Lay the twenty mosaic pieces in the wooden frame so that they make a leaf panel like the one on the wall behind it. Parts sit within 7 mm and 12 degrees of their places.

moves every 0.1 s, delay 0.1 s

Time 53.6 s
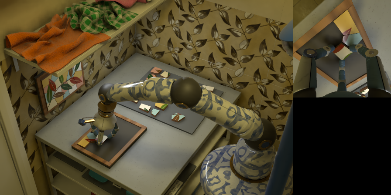C540 R452794532482598508517495598044t500469646i526514646m474514647e526700488

R498502500t500501500i498499500m502499500
Rt500499500i501500500m499500500
Rt500499500i501501500m499500500
Rt500498500i502501500m498501500
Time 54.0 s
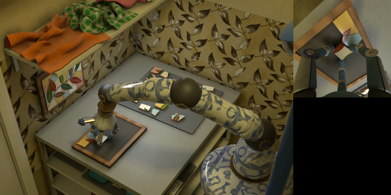C540 R452794532482598508517495598047t500468646i527515647m473515647e526701488

Rt500498500i502501500
hold
Rt500500499m499501500
Rt500501500
Rm499501500
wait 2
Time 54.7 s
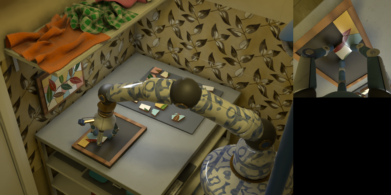C540 R452795532483598508517495598050t500467646i529516647m472516647e526701488

R498499500t500499500i501501500m499501500
R498497500
R499493500t500498500i502501500m498501500
R500490500t500503500i497499500m503499500
R503490503t500502499i497499499m503498499
